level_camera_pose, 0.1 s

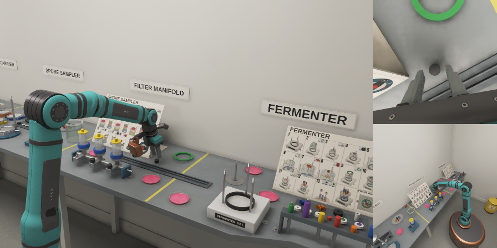R -133 695 1516, 19 97 18, 67 0 -75, 40. Base. Camera 745, 1 33 94, 100 -3 0
R467674629519597518567500425040 B500500500

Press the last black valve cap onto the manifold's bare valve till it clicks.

R466677629
